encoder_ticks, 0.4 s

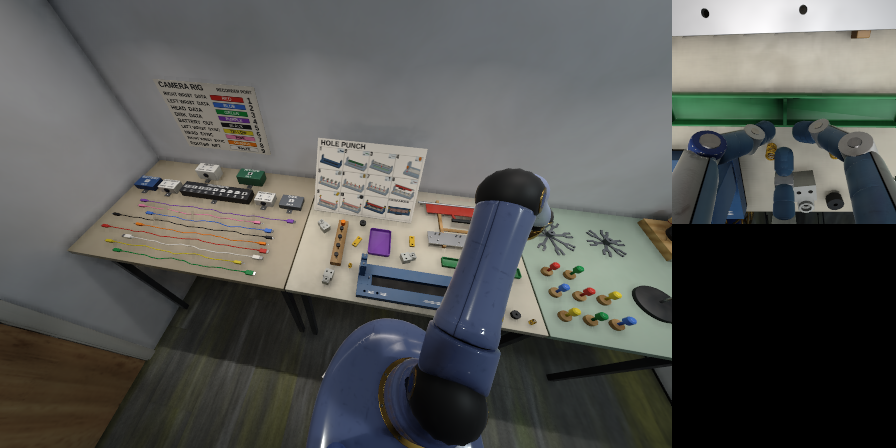R joints 10 54 -33 89 37 48 62, 501 -280 59, 0 0 -100, -50 -87 0, 18, tips 0 -17 147, 15 9 146, -15 9 146. Torso joints 572. Base. Camera 14 164 790, 61 11 -79, 18 -98 0
2165,2668,1669,3055,2465,2599,2759,18,0,-17,147,15,9,146,-15,9,146,572,0,0,2048

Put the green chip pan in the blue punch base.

2168,2677,1674,3053,2467,2593,2756,19,0,-17,147,15,9,147,-15,9,147,572,0,0,2048
